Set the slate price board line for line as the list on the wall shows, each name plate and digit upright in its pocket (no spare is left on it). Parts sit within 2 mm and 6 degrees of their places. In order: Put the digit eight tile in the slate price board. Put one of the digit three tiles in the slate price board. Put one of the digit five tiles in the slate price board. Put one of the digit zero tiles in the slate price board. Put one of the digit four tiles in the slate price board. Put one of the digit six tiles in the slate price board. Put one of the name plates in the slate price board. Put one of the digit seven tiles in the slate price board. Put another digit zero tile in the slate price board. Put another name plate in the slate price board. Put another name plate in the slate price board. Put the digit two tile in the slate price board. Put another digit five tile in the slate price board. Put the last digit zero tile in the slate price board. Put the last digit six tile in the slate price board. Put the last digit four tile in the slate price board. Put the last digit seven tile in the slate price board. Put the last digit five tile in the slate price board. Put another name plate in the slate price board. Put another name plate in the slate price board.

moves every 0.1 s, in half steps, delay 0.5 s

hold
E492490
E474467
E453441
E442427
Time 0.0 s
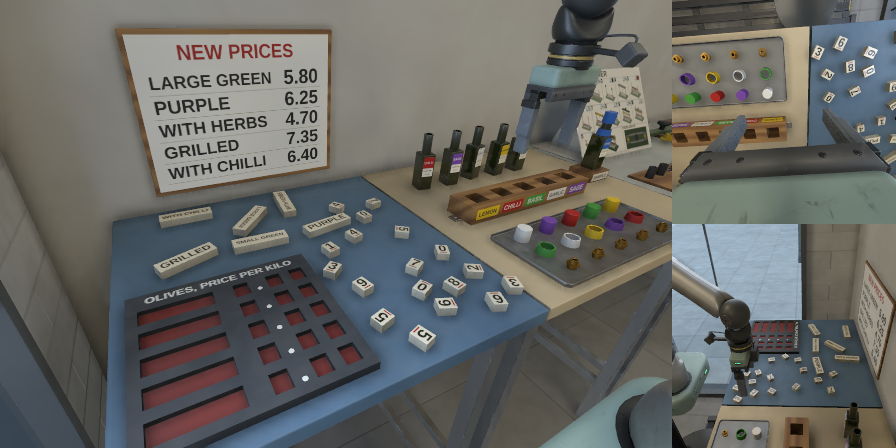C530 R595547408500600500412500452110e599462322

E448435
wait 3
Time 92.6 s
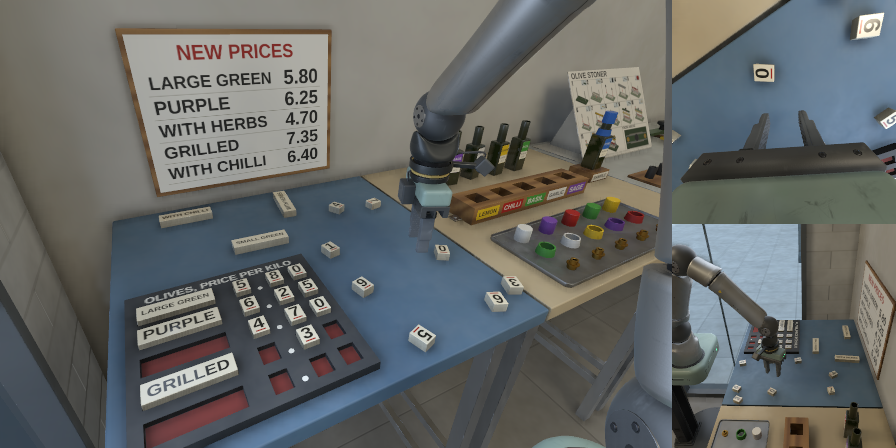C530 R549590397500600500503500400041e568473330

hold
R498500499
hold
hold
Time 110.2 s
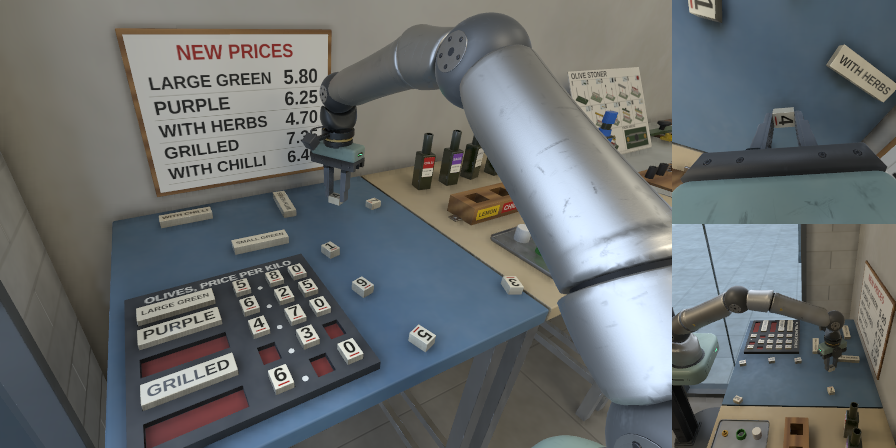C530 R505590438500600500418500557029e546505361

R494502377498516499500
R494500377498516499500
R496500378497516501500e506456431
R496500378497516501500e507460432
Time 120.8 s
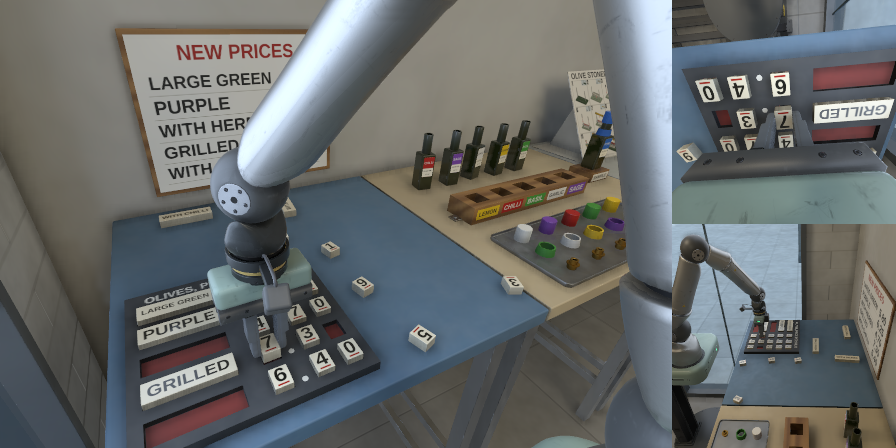C530 R484596337500600500411500454023e542471320

R500500500500500500510
R500500500500500500507
hold
hold
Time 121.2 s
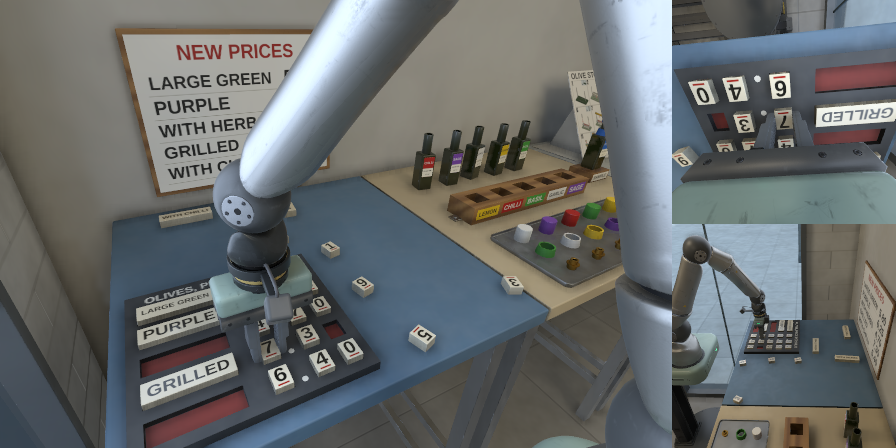C530 R484598337500600500411500454023e541471321

R500494500
R500480500
R515470503498498499500
R537466506496494499500e542482481
R567472512494488498505e554480474
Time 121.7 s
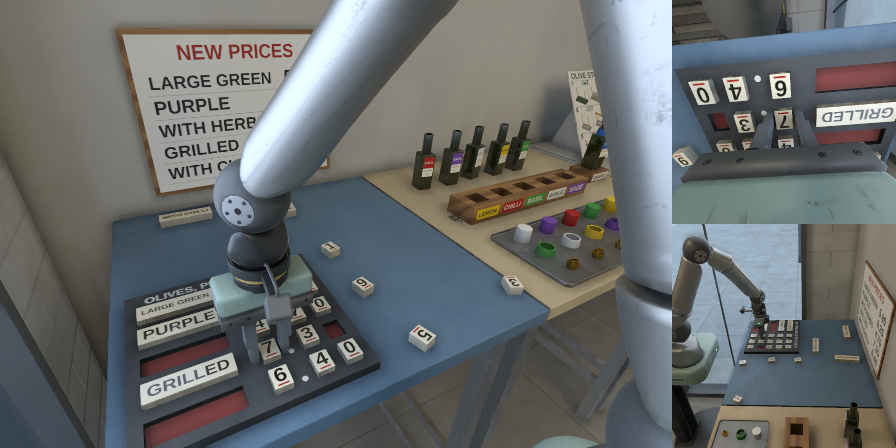C530 R484598337500600500411500454030e541471321

R595486517495484497500e554480467
R613496519493482495500
R617498520492482494500
R617500520493480493500
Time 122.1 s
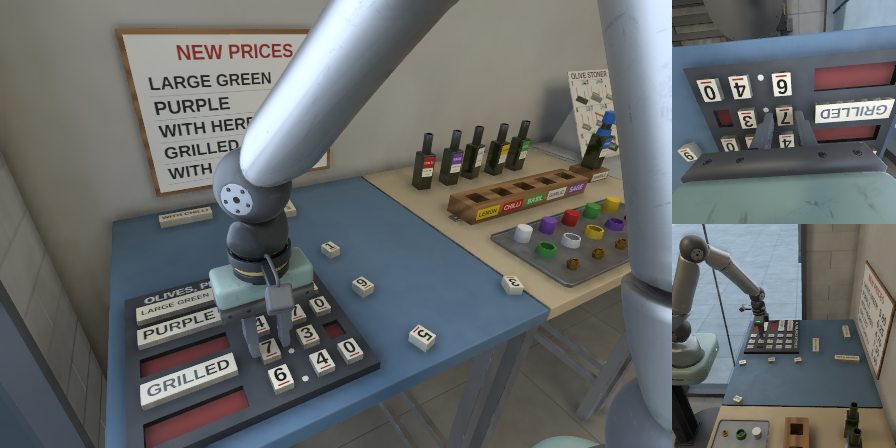C530 R486593338500600500412500453030e547468317

R617500520493480493500
R607502517495482494500
R589506515496484495500
R561512510498490496500
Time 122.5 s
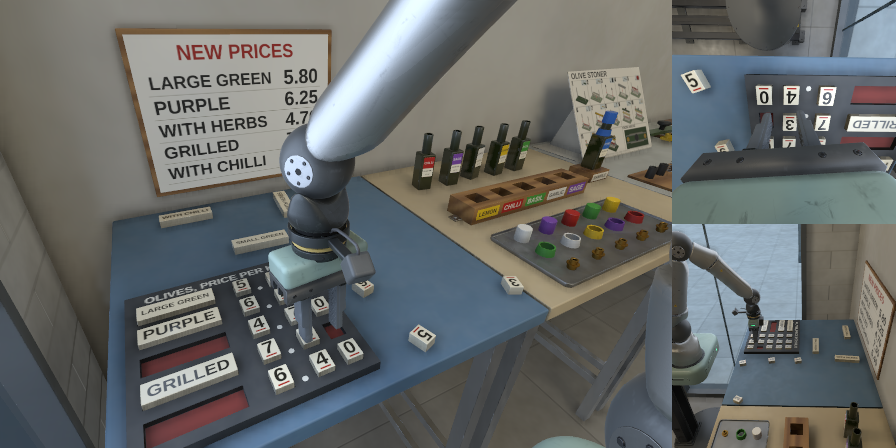C530 R508590341503600495418499442035e558464310

R528514505498496496500
R506512502
hold
hold
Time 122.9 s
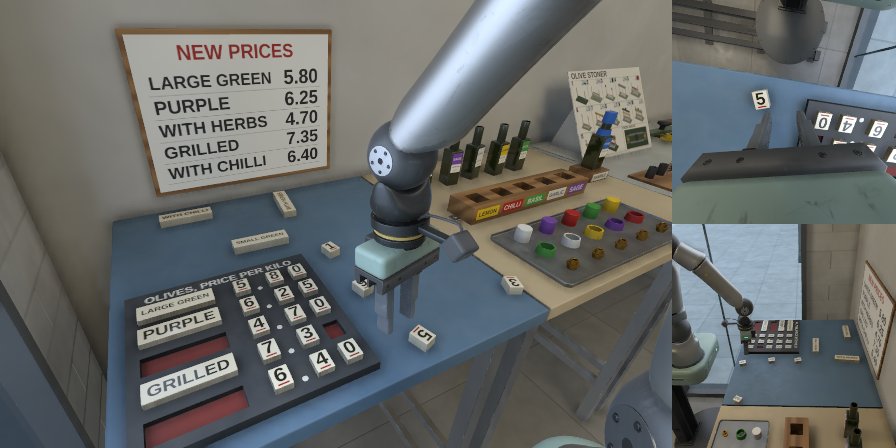C530 R534591346508599491428500430035e562462304

R500500500
hold
R500508500
R500522500500498500500
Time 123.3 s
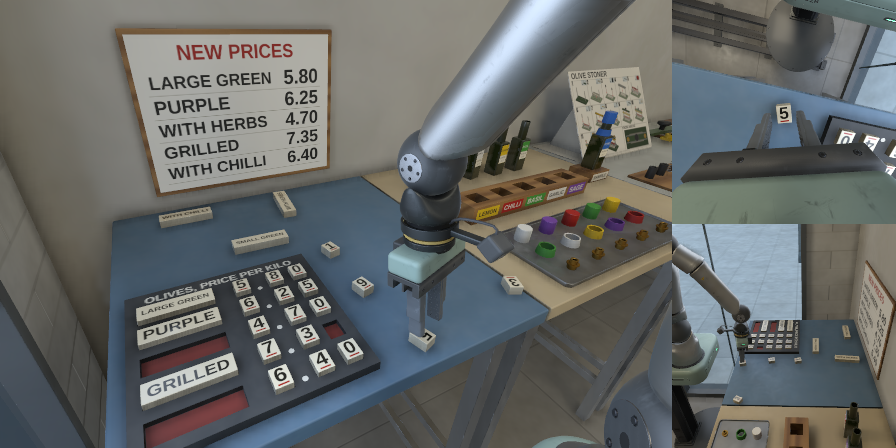C530 R537593346510599490430500429035e563463307

R500528500
R500522500
R500514500
R500508500
R500502500502500501482
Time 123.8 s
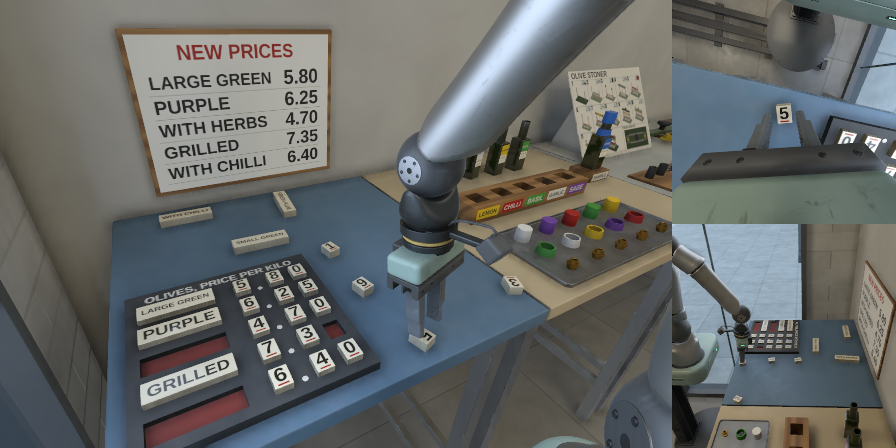C530 R538595346510599490430500429035e564464310

R500500500
hold
hold
R500492500
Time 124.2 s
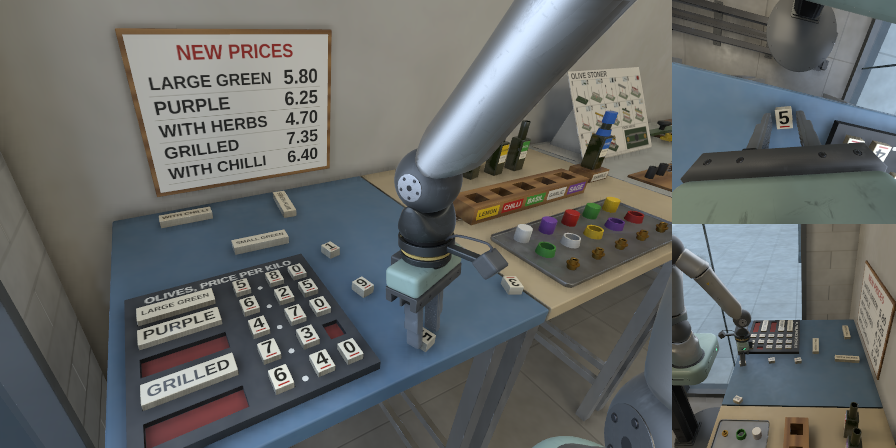C530 R537599346510599490430500429035e564465314

R500480500500500500490
R498468499500494500500
R494458501498486499500
R484462501498466499500
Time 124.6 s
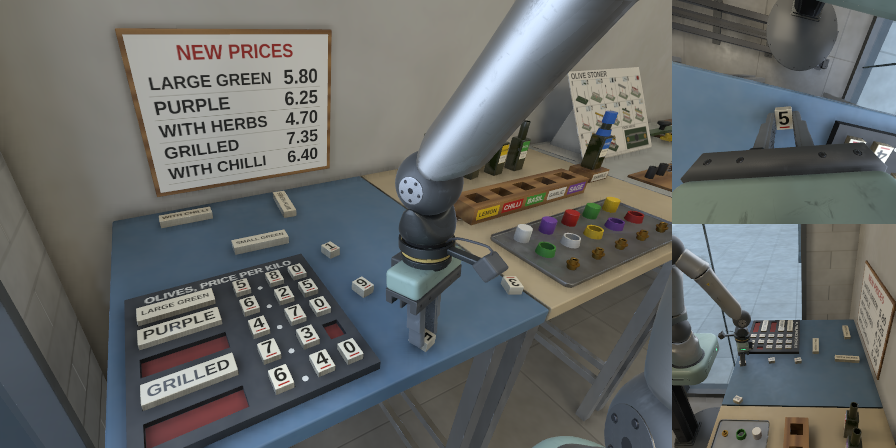C530 R537599346510599491430500429023e564465314

R474478502500438500500
R469492503500420500500e499500502
R466498503500414500500e502502511
R466500503500414500500
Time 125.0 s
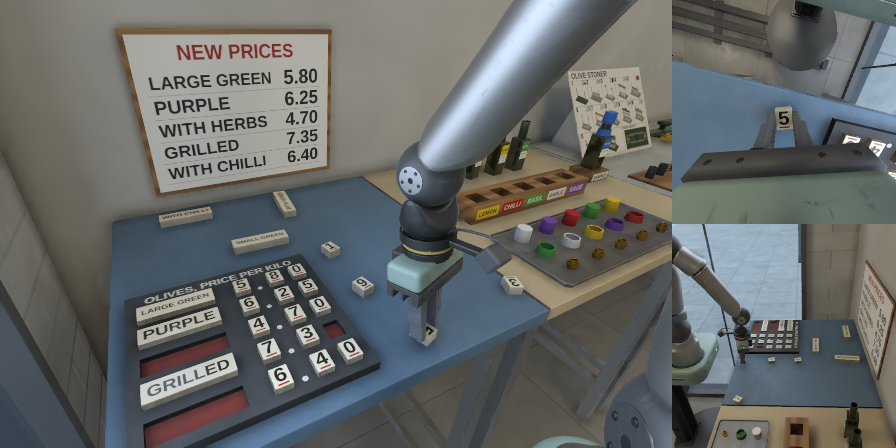C530 R537592346510599491434500425023e563463306

R464500502500412500500
R464500502500412500500
R464500502501414503500
R464500502501412503500
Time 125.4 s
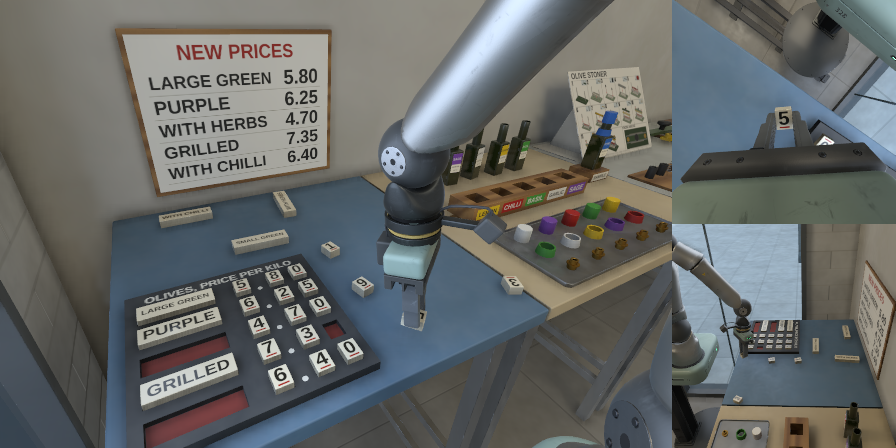C530 R531589347514599498484500401023e562462305

R466500503500412500500
R466502503500412500500e511506520
R464500502500412500500e517506524
R464500502500412500500
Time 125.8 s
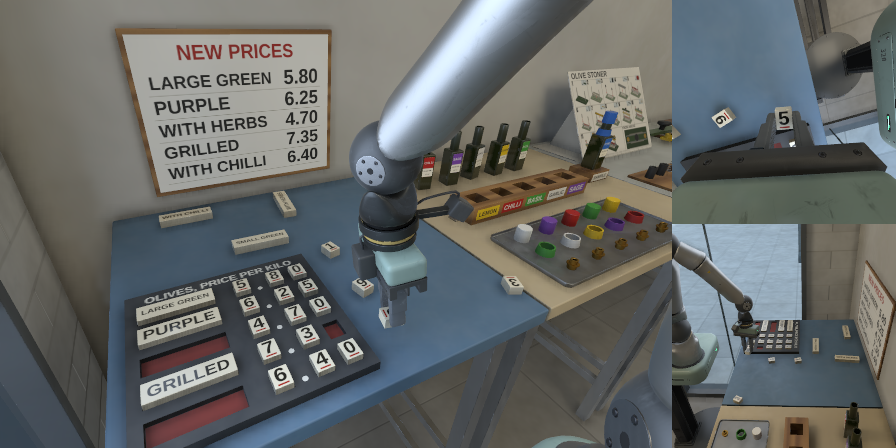C530 R523589347512599507548500413023e562463306

R464500502502414501500
R466500503502414501500
R469500503500416500500
R474502502500434500500
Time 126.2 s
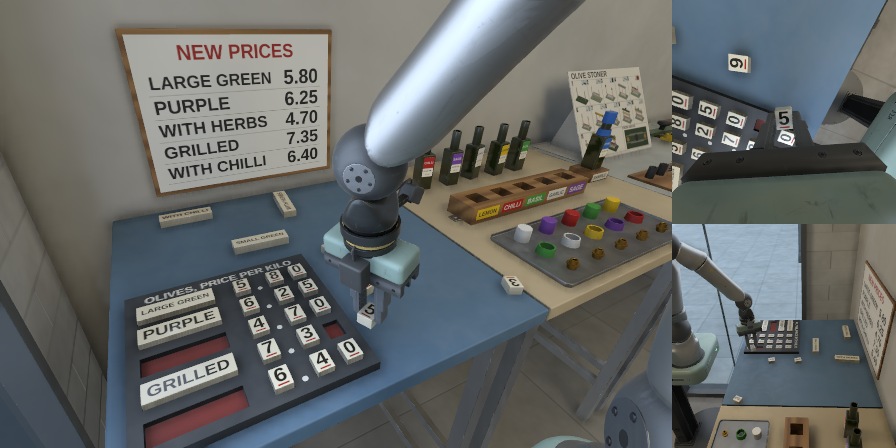C530 R515589348505599513593500463023e564464310

R484506501500460500500
R491510499500480500500
R497514501500492500500
R500512500
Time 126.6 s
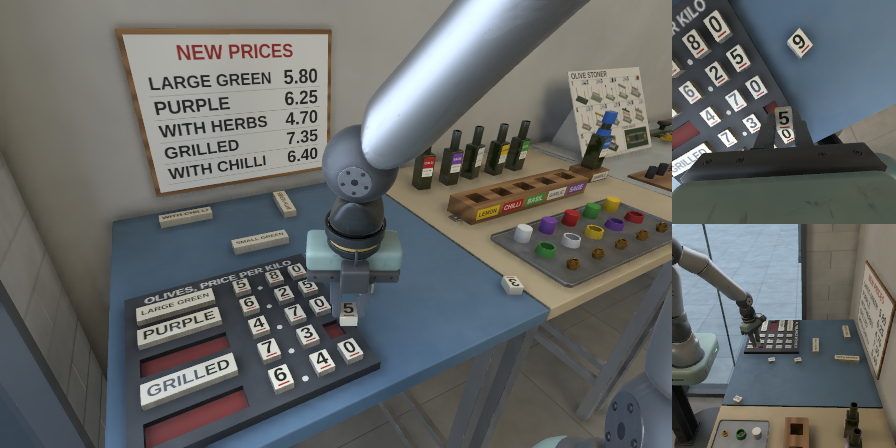C530 R508589349497599514598500520023e569467318

hold
hold
hold
R500510500
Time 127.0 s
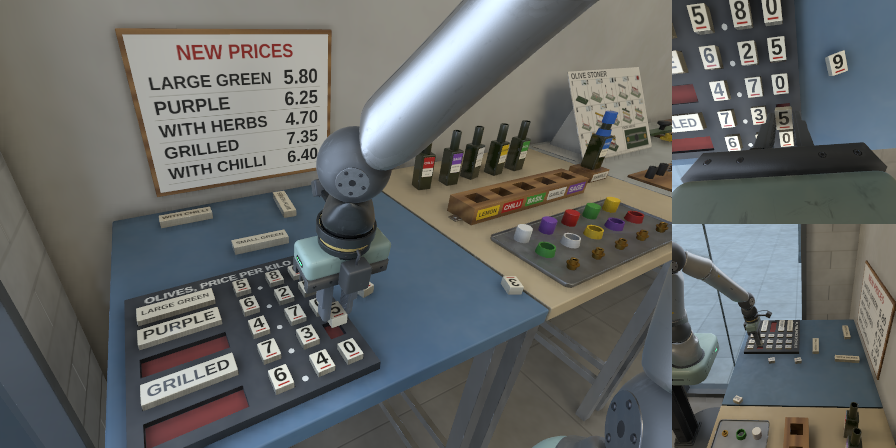C530 R505591349493599513589500546023e570469323

R500518500
R500520500
R501520498
R500516500
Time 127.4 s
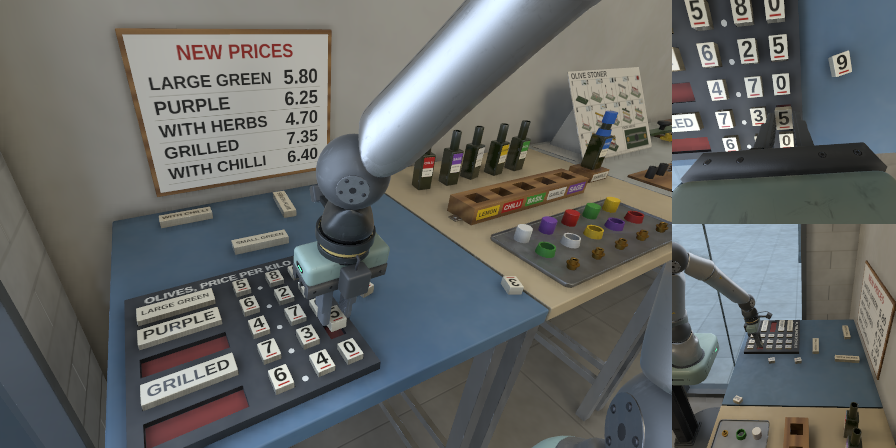C530 R505592349493599513589500546023e570469324

R499508502
hold
hold
R500502500500500500510
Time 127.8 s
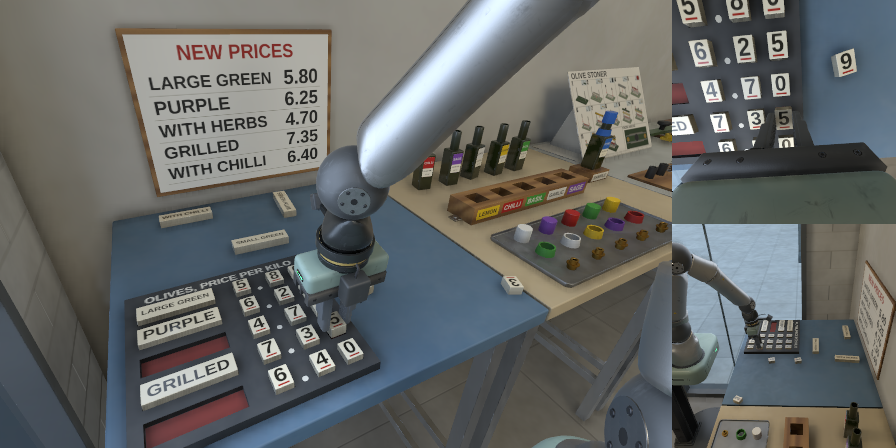C530 R505596349493599513589500546023e568471327

R500502500500500500507
hold
hold
R500492500
R500480500
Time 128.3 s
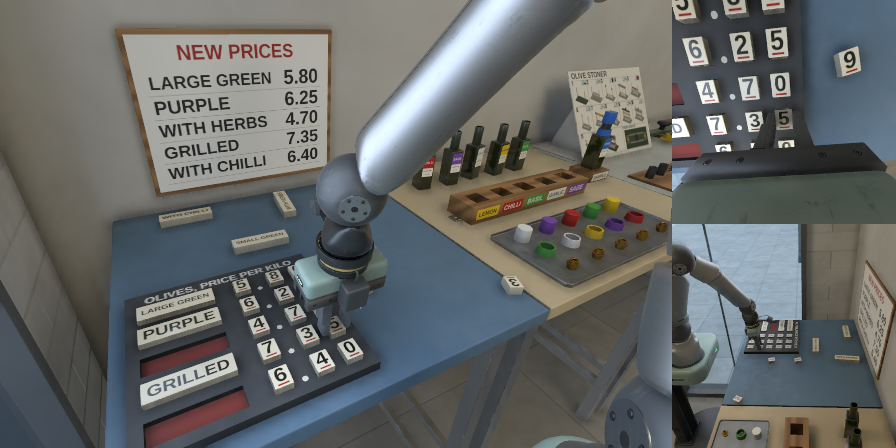C530 R505597349493599512589500546024e567471327

R497470512
R489466534
R481472562500502500511
R472486590
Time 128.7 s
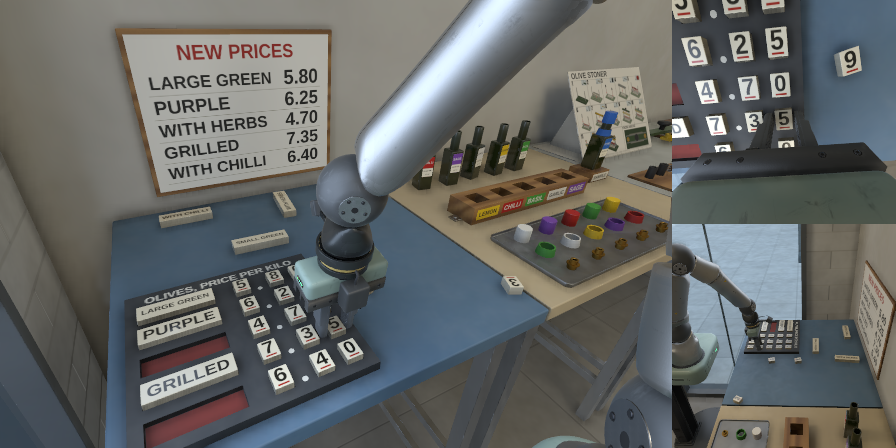C530 R505597349493599512589500546030e567471327

R467496606500502500500
R466500610500504500500
R468500611e492554572
R466500613500504500500e487558569
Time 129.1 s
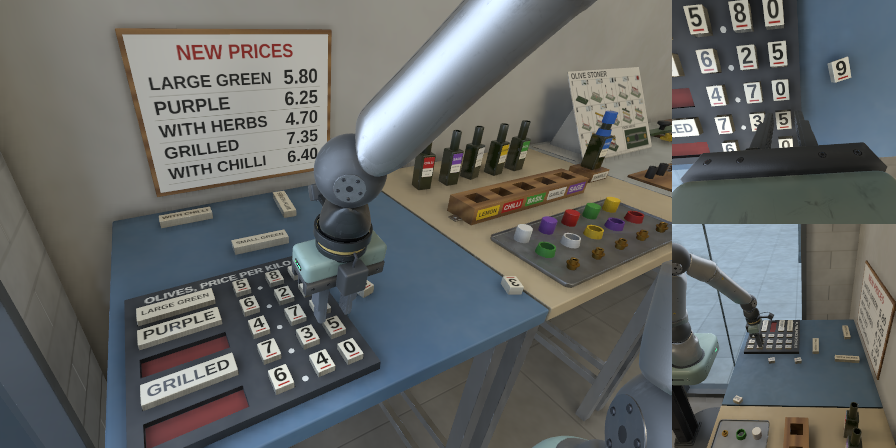C530 R503590356493599513589500546032e571472328

R466500613e480556561
R464500609502502501500e473556554
R466500610503504499500e469558552
R465500612
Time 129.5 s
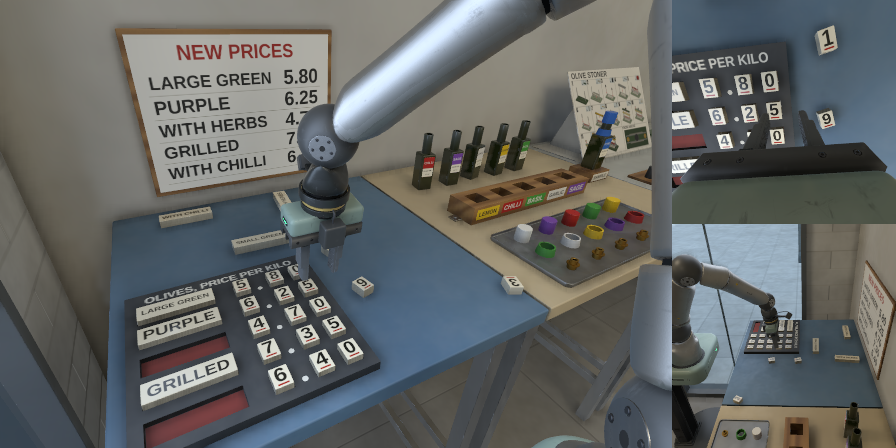C530 R495589380494599512590500544041e570483344

R465500612502502501500
R465500612502504501500
R465498612
R465498612502502501500
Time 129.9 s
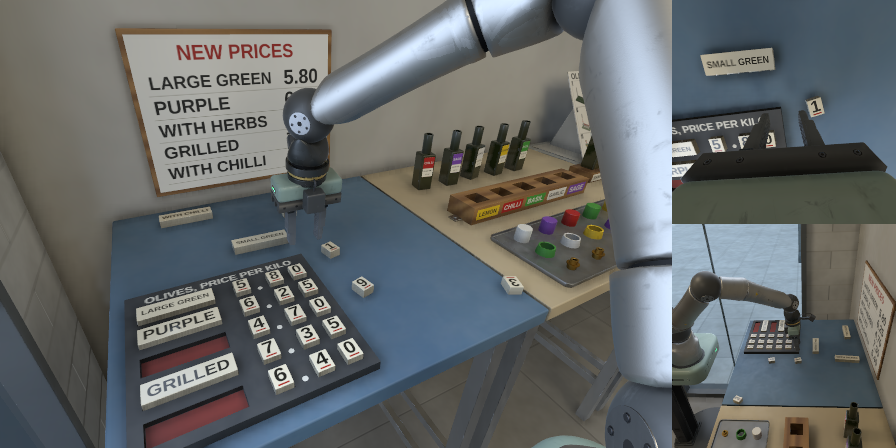C530 R489590401494599512591500542041e564496357

R467502601502502501500
R471508585503502499500
R482512555503502499500
R492514526
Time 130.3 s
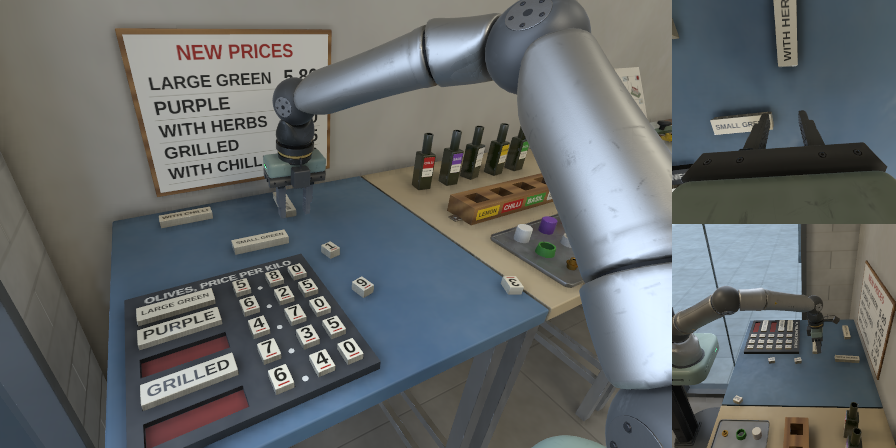C530 R481590429495599512592500539041e552511367

R498510511
hold
hold
hold
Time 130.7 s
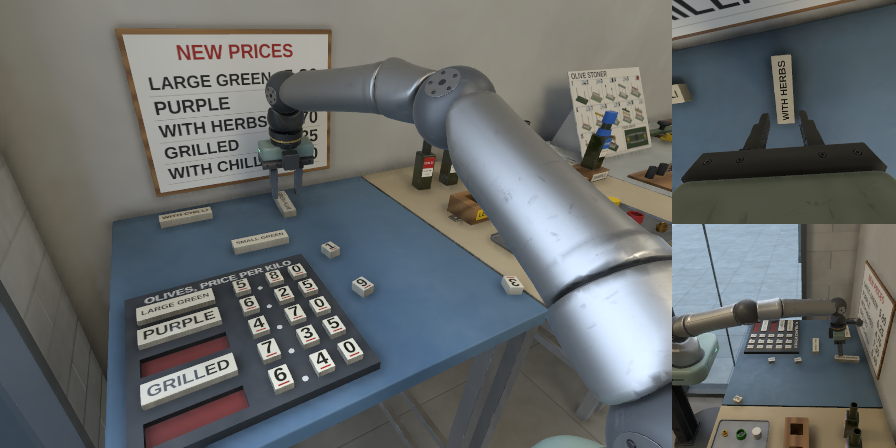C530 R475591446495599512592500538041e535529370

hold
R499514497
R499528497
R500528500
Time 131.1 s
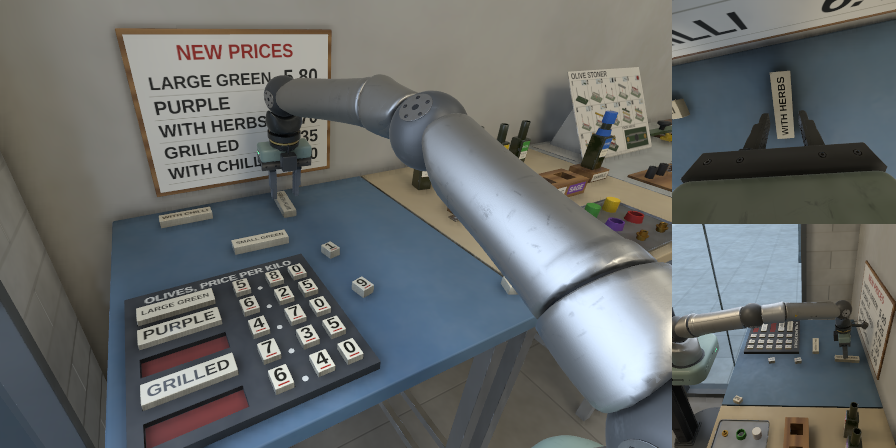C530 R475593448495599513593500538041e534531370

R500520500
R500510500
R500504500500500500482
hold
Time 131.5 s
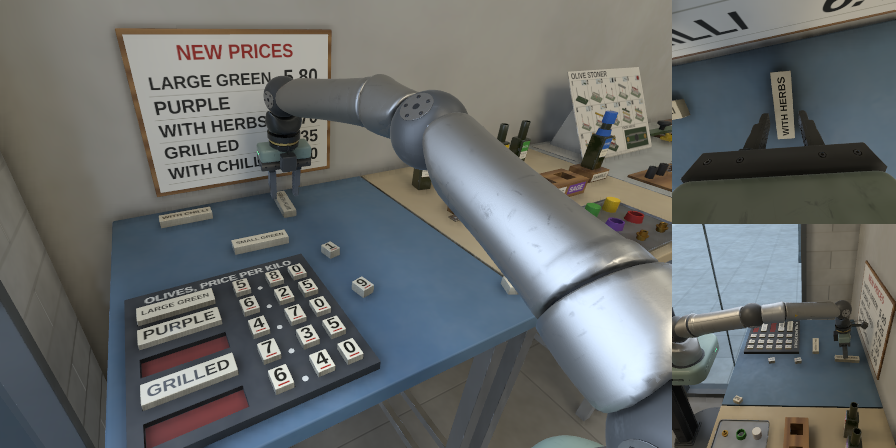C530 R475596448495599513593500538041e535531370

hold
hold
R500498500
R500486500500500500490
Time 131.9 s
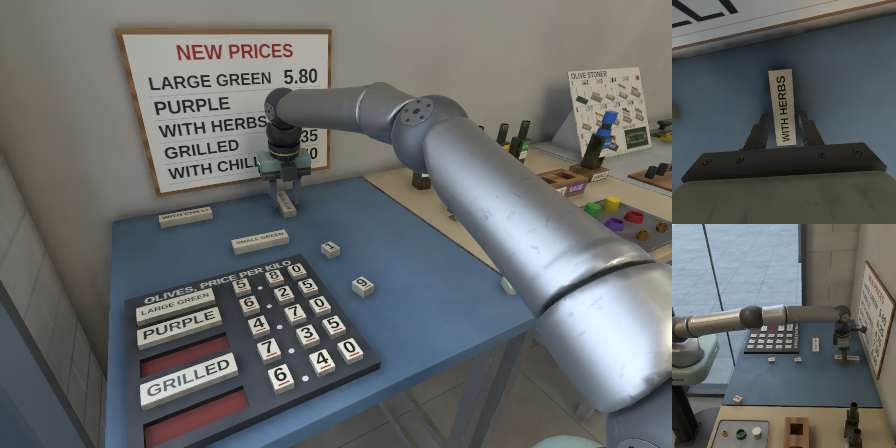C530 R475599448495599513593500538039e535532371

R499472497500502500500
R497460483500506500500
R492456466500512500500e523454491
R487468430500526500500e536434486
R482486398500538500500
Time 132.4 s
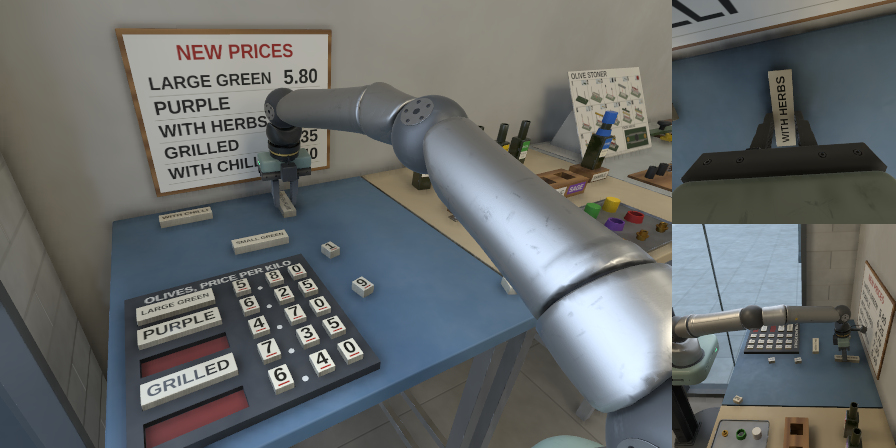C530 R475597448495599513593500538029e535532371

R479496382500544500500
R478500380497546501500
R478502380497546501500
R477500378498546499500
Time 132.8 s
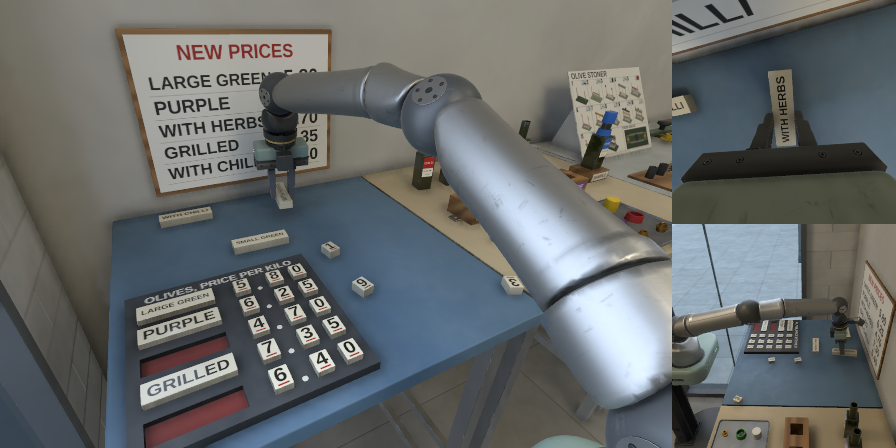C530 R472589436497599514597500523029e540522369

R477500378498546499500
R476500379500546500500
R478500380500546500500e476460457
R476498379497544501500
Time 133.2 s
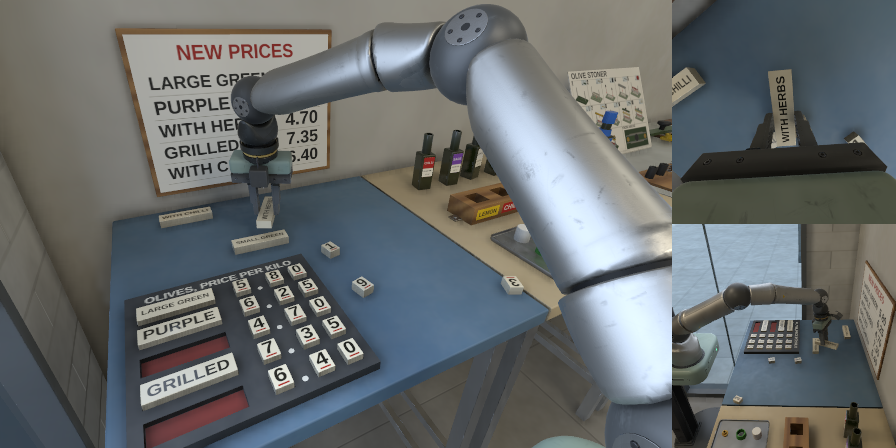C530 R468589414500599514600501493029e542504360

R478500380497544501500
R476500379500546500500
R478498380500546500500
R478498380498546499500
